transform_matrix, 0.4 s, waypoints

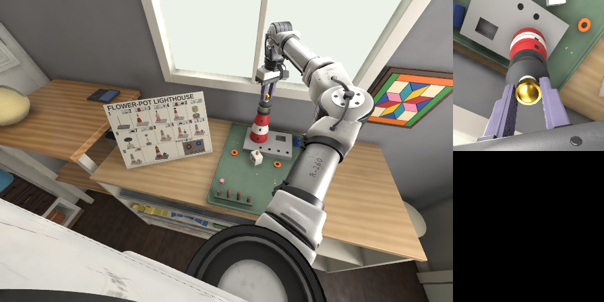R 894 67 283, 0 0 -100, -74 67 0, 27. Base. Camera 242 24 697, 60 20 -78, 32 -95 0
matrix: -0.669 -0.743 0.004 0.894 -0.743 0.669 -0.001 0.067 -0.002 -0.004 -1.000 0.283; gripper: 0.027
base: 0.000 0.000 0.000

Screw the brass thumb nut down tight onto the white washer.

matrix: -0.669 -0.744 0.004 0.894 -0.744 0.669 -0.003 0.067 -0.001 -0.004 -1.000 0.283; gripper: 0.042
